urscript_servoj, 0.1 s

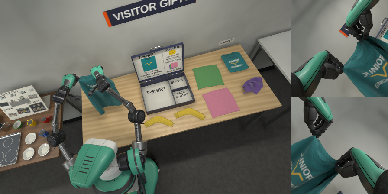R joints 127 15 -38 62 47 -84 4, 636 -96 1388, 62 3 -79, 71 41 57, 0, tips 15 38 124, 22 52 126, 3 53 126, -12 47 122, -27 48 109. L joints 137 19 -61 62 64 -74 13, 632 59 1390, 63 -2 -78, -70 42 -58, 0, tips 14 -43 124, 23 -54 127, 4 -46 124, -12 -47 122, -28 -49 110. Torso joints 158. Base. Camera -130 -421 2270, 48 4 -87, -20 -97 -16
servoj([2.2120, 0.2546, -0.6621, 1.0870, 0.8286, -1.4605, 0.0765]) # right
rq_move(255) # right
set_thumb([0.015, 0.038, 0.124]) # right
set_index([0.022, 0.052, 0.126]) # right
set_middle([0.003, 0.053, 0.126]) # right
set_ring([-0.012, 0.047, 0.122]) # right
set_little([-0.027, 0.048, 0.109]) # right
servoj([2.3960, 0.3244, -1.0614, 1.0769, 1.1155, -1.2972, 0.2289]) # left
rq_move(255) # left
set_thumb([0.014, -0.043, 0.124]) # left
set_index([0.023, -0.054, 0.127]) # left
set_middle([0.004, -0.046, 0.124]) # left
set_ring([-0.012, -0.047, 0.122]) # left
set_little([-0.028, -0.049, 0.110]) # left
set_torso([0.158])
set_base([0.000, 0.000, 0.0000])

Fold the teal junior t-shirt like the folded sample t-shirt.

servoj([2.1948, 0.2386, -0.6678, 1.0429, 0.8072, -1.3884, 0.0533]) # right
set_thumb([0.019, 0.070, 0.109]) # right
set_index([0.019, 0.033, 0.117]) # right
set_middle([0.005, 0.042, 0.121]) # right
set_ring([-0.012, 0.048, 0.122]) # right
set_little([-0.028, 0.049, 0.109]) # right
servoj([2.3722, 0.3070, -1.0625, 1.0267, 1.0971, -1.2396, 0.1929]) # left
set_thumb([0.019, -0.072, 0.109]) # left
set_index([0.019, -0.031, 0.116]) # left
set_middle([0.005, -0.041, 0.121]) # left
